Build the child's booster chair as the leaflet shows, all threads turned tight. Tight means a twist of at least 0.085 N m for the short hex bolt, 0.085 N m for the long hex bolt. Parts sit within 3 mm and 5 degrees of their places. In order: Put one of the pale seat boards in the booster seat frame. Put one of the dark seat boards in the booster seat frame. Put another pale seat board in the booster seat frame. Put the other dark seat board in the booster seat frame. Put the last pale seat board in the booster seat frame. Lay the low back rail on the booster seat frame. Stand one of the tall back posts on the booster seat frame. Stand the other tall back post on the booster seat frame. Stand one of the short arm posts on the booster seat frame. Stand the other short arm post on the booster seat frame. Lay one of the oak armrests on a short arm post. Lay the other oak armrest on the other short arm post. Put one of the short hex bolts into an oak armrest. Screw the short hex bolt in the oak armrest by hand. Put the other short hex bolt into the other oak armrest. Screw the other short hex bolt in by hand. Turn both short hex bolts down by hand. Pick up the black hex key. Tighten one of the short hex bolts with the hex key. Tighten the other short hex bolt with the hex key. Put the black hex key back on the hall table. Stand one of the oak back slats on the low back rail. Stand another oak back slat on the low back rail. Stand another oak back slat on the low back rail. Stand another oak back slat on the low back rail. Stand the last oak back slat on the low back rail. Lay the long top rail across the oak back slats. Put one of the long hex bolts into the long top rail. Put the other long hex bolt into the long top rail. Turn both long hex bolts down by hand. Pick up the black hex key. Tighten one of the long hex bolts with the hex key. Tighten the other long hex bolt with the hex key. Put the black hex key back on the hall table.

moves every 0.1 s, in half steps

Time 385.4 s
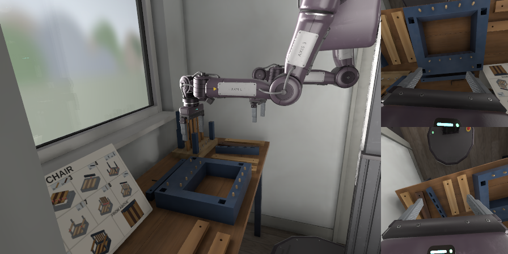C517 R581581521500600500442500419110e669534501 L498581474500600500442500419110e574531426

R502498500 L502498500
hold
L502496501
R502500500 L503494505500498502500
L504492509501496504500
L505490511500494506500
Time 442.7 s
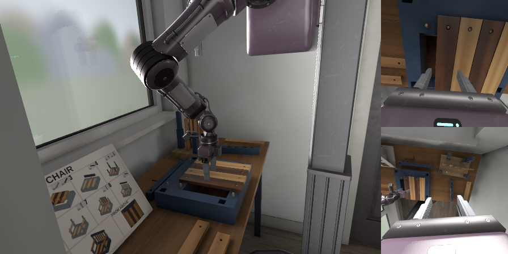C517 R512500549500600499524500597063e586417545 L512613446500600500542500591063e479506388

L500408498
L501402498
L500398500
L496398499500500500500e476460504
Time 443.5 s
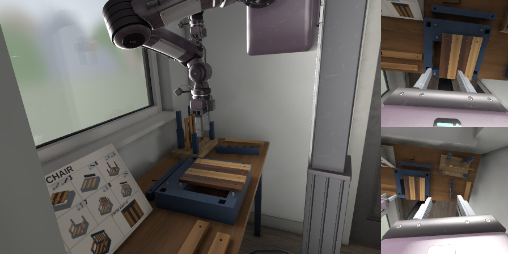C517 R512500549500600499524500597063e586417545 L506567446500600501540499592063e466481388

L456410499498494499500e477390500
L446412499500494500500e488388486
L440418501500492500500e497390478
L436424500500492498500e506402476
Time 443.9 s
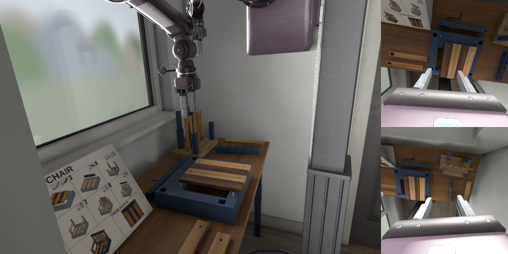C517 R512500548500600499524500597063e586417545 L496551446500600501536499593063e463457385

L430426501500492500500e512416474
L428426502498490500500e514430476
L428426502498490500500e518434481
L428426502500492500500e518446481
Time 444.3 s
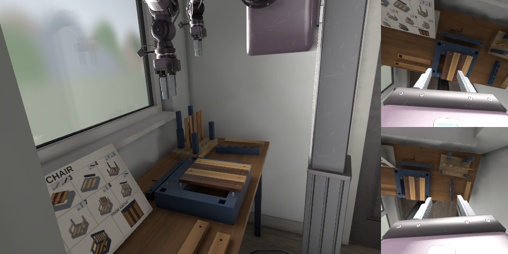C517 R512500548500600499524500597063e586417545 L477532447500600500528500596063e466440379

L431426503500492500500e517452487
L432426501500490500500e520450497
L430426501500490500500e520450505
L430428501498492500500e519452510
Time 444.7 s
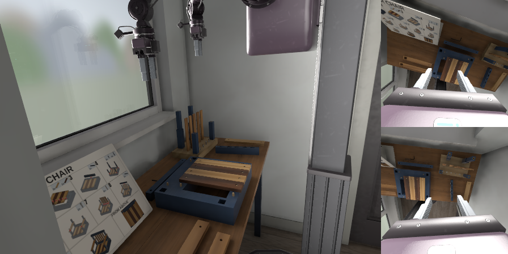C517 R512500548500600499524500597063e586417545 L461516448501600501521499598063e471429376

L433428503498492500500e517458518
L435430502500492502500e519456524
L445440502500492502500e517462527
L459456500
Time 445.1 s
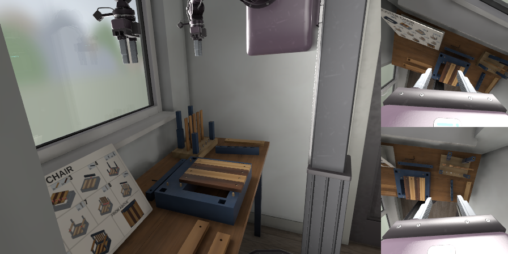C517 R512500548500600499524500597063e586417545 L448502449500600500515500599063e475419379

L477474500500496500500
L491488498
hold
hold
hold
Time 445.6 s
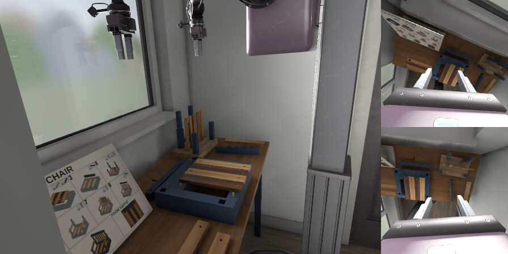C517 R512500548500600499524500597063e586417545 L445500449500600500514499599063e476418381

L504500499
hold
L506500499
hold
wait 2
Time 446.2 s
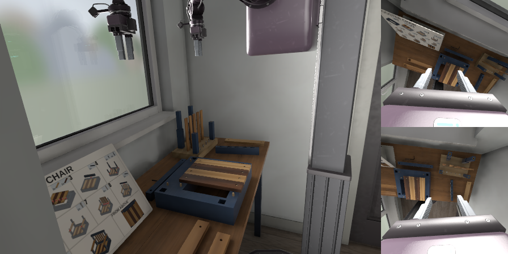C517 R512500548500600499524500597063e586417545 L446500449500600500514500599063e476418380

B500499503
B498498511
B496496522
B494494533
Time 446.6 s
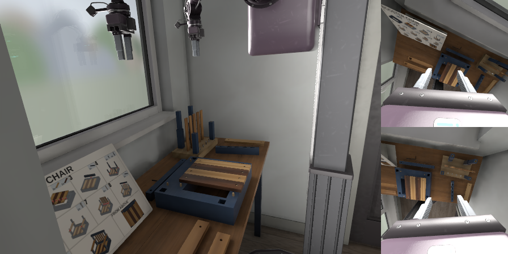C517 R509500546501600499520501598063e583417546 L446500445500600500511500599063e479418377

B493491544
B491490554
B490488561
B489487567
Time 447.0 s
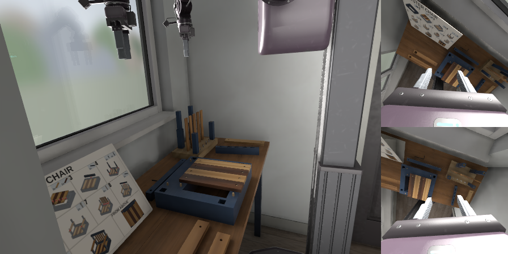C517 R495500532501600500502500600063e570417546 L452500421500600501492499600063e494418363

B488486572
B488485575
B488485576
B488485575
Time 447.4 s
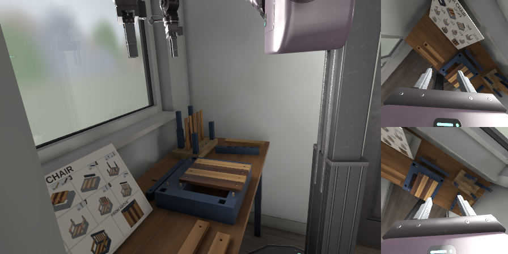C517 R481500512501600500479500598063e551417543 L466500394500600501469499595063e519418347

B488486573
B489486569
B490488563
B491489555
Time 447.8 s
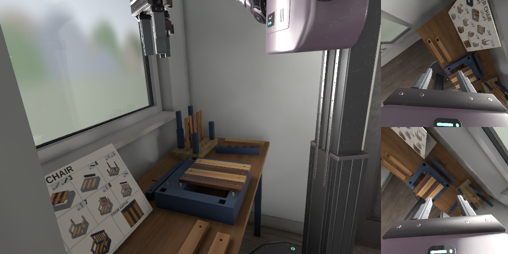C517 R474500491501600500459500591063e535417536 L483500373500600501450499587063e545418338

B493491546
B494493536
B496496525
B498498514
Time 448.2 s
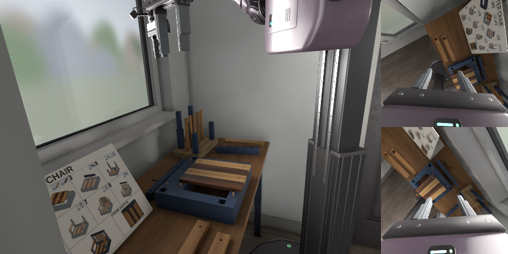C517 R471500481501600500450500587063e527417530 L492500364500600501442499581063e560418335

hold
hold
hold
hold
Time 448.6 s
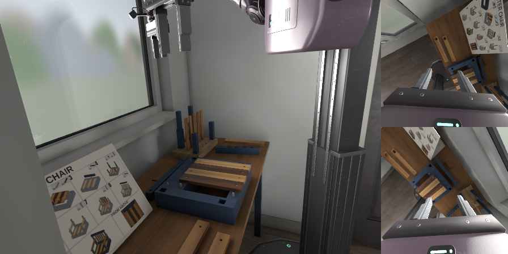C517 R471500481501600500450500587063e526417530 L492500363500600501442500581063e561418335

hold
hold
hold
hold
hold
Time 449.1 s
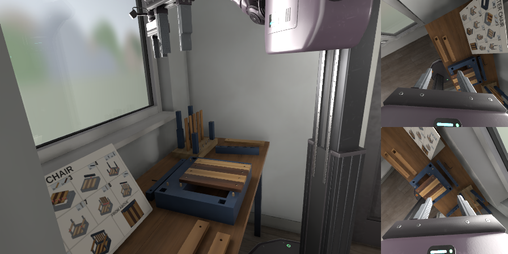C517 R471500481501600500450500587063e527417530 L492500363500600501442499581063e561418335

R502508522500502500500
R499520546500506500500
R497534571500510500500
R494544588500512500500
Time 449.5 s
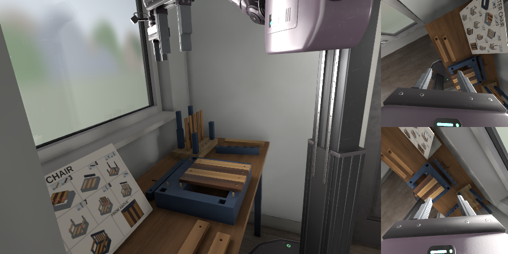C517 R470504490501600500454500589063e528420536 L492500363500600501442499581063e561418335

R494548597500512500500
R494548597500514502500
R494548597500514502500
R495548594500512500500
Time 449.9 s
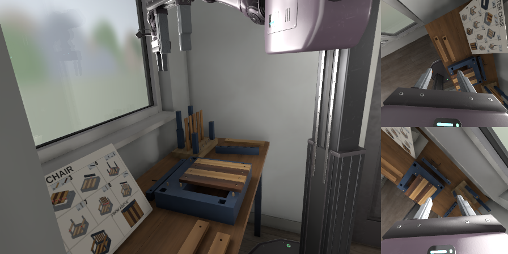C517 R468515511500600499463501593063e532428547 L492500364500600501442500581063e561418335

R498550591500512500500e510542532
R504550590502514501500e511556536
R516554589502514501500e518560539
R528558584500514500500e528554538
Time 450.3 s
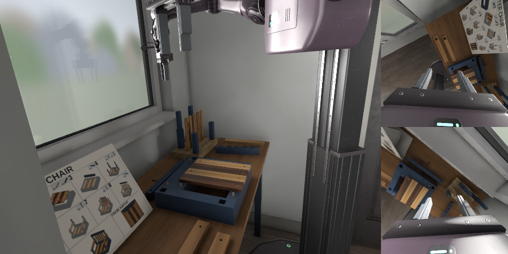C517 R469527532501600500472500596063e537440556 L492500364500600501442500581063e561418335

R542562574500516500500e537556538
R554564565500516502500e547558540
R565562554500514502500e555562538
R573562543500512500500e560556534
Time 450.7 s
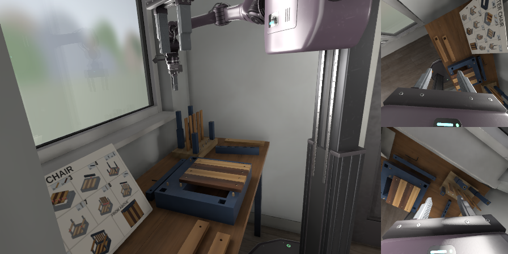C517 R480542547500600499484501599063e549453565 L492500364500600500442500581063e561418335

R578562538500512500500e562546525
R579560536500514500500e565536521
R579560536502514500500e564524517
R580562537502512500500e561514513
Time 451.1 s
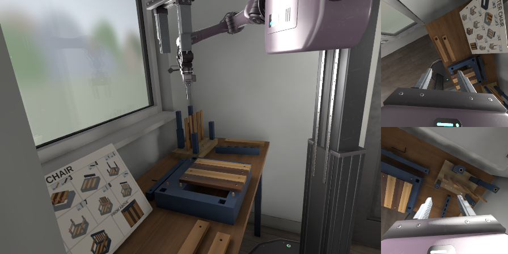C517 R497556555500600500494500600063e565462570 L492500364500600501442500581063e561418335

R582562537500512500500e562508509
R581560535500514502500
R579560536500514502500
R581562535500512500500
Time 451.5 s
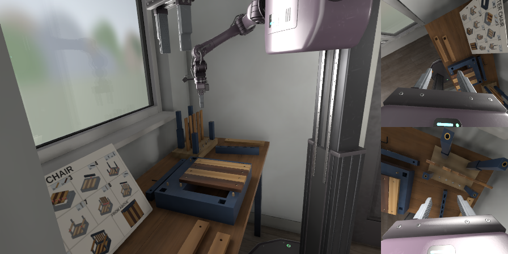C517 R515570564500600500504500600063e579464571 L492500364500600500442500581063e561418335

R579562536500512500500
R579562536500514500500e516486500
R580562537500514500500e500474502
R582560537500512500500e484474502
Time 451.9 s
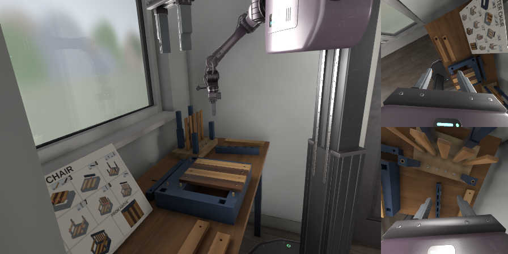C517 R530583571500600500513500599063e584461571 L492500364500600500442500581063e561418335

R579560536500512502500e471480499
R579560536500512502500e456488499
R579560536500514500500e448504499
R578560538500514502500e442520498
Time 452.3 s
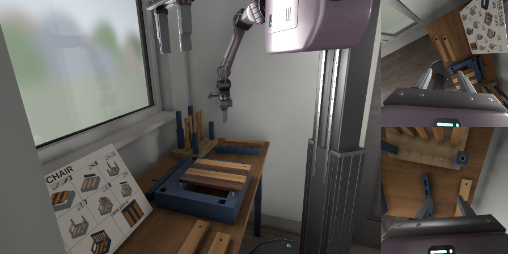C517 R550599580501600500524500597063e575458571 L492500364500600500442500581063e561418335

R578562538500512502500e434536492
R579562536502512501500e434556486
R577562536502512501500e454576483
R577562536500512502500e476588479
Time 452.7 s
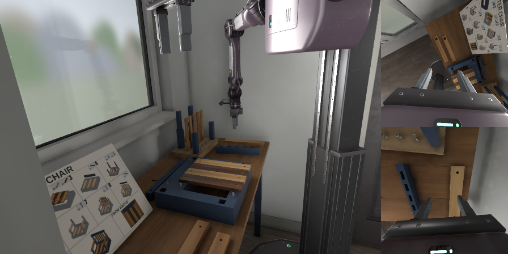C517 R565611588500600500532500595063e562469569 L492500364500600500442500581063e561419335

R585574534500514500500e496608474
R577576526500512500500e520612472
R548560517500506500500e528584474
R520544507
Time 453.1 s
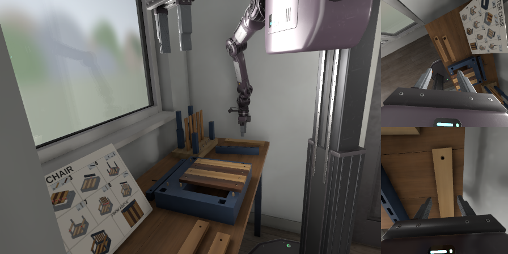C517 R580628595500600499540501592063e565491563 L492500364500600500442500581063e561418335

R504524499
R500506500
hold
R504498499
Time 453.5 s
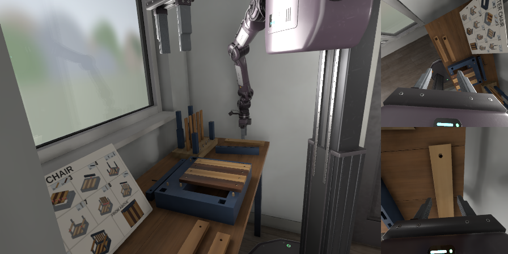C517 R580631595500600500540500592063e566495562 L492500364500600501442500581063e561418335

hold
hold
R503498497500502500500
R503496495
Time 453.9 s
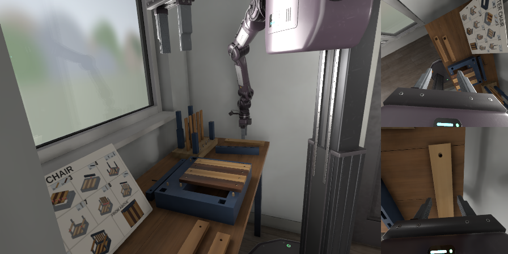C517 R580631595500600500540500592063e566494562 L492500364500600500442500581063e561418335

hold
hold
hold
hold
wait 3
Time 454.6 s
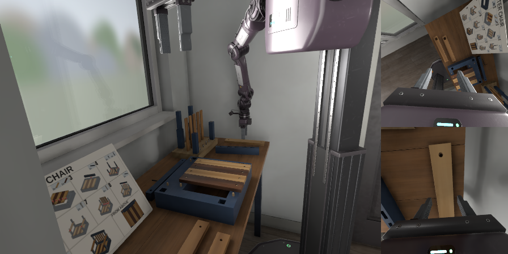C517 R580631594500600500541500591063e566494562 L492500364500600500442500581063e561418335

hold
R502516500
R502532501
R504536499
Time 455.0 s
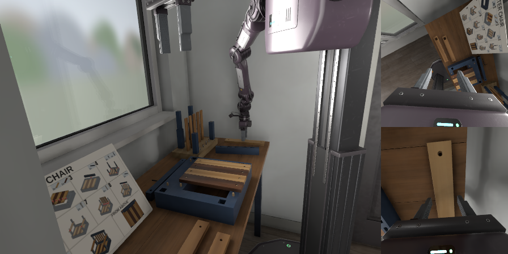C517 R580635595500600500541500591063e567499560 L492500364500600500442500581063e561418335

R502530500
R501518498
hold
hold
R500498500
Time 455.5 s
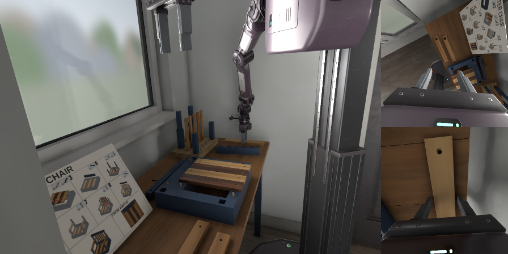C517 R580639594500600500541500591063e570504556 L492500364500600500442500581063e561418335

R500498500502498500460
R502498500500498500460
R502498500500500500460
hold
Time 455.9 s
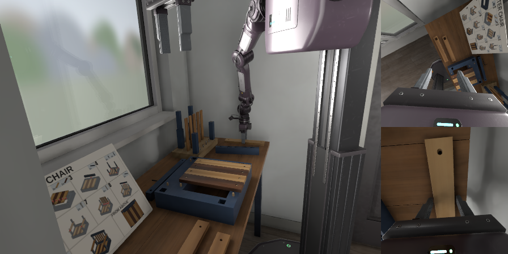C517 R580639594500600500540500592051e570504556 L492500364500600500442500581063e561418335

R502498500500500502460
R502498500500500502490
R502496500500500500490
R502482500500500500490
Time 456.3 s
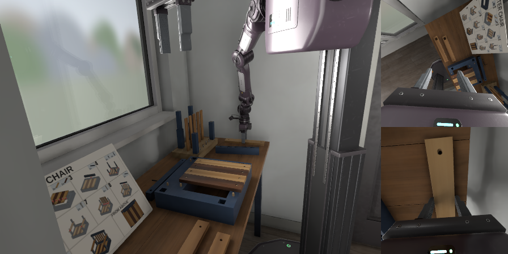C517 R580639594500600500540500592050e570504556 L492500364500600500442500581063e561418335

R502462500
R499444496
R497432486
R486428462
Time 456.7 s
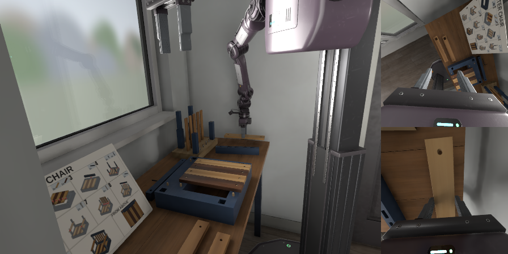C517 R580628594500600500540500592050e564490564 L492500364500600500442500581063e561418335

R475432436
R465454412
R460478399
R457490397
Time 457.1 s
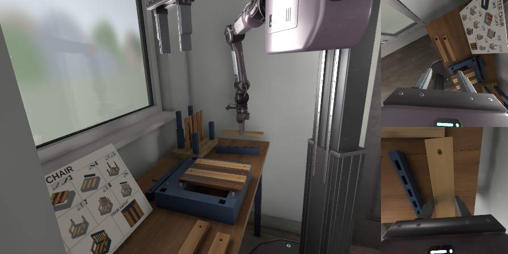C517 R573618579500600500540500592050e563473569 L492500364500600500442500581063e561418335

R456492400
R456492400500502500500
R456492400
R458492399
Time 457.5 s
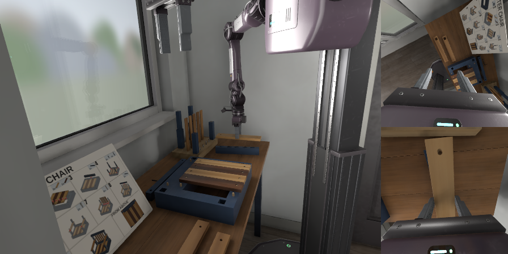C517 R563616557500600501541499591050e561472569 L492500364500600500442500581063e561418335

R458492399
R458492399
R458492399
R458492399
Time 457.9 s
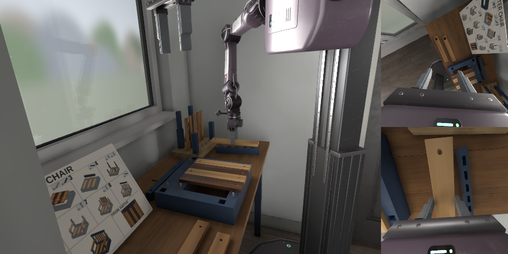C517 R551615532500600500541500591050e557477566 L492500364500600500442500581063e561418335

R456492400
R456492400
R456492400
R458492399
